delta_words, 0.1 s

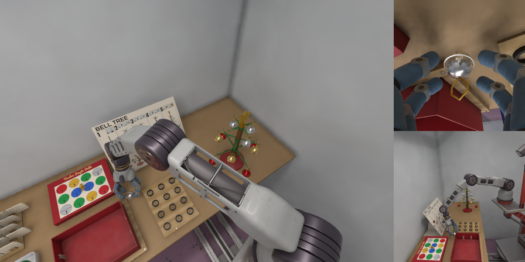R -319 898 348, 5 92 -39, 99 0 12, 44, tips 19 -30 146, 18 30 147, -18 30 147, -18 -30 147. Base. Camera 939, 0 78 63, 100 0 0

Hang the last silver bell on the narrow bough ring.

R down 16 near 4 tipaway 0 close 16t500509500i500491500m500490500r500509500
